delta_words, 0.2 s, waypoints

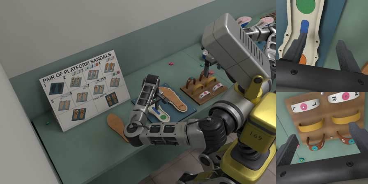R 395 905 1087, 0 100 0, -82 0 -57, 95. L 47 1002 883, 0 100 0, -81 0 -58, 56. Base. Camera 1060, -2 70 72, 100 3 0

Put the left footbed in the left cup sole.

R right 0 L left 50 down 2 near 32 ccw 1 B500500500
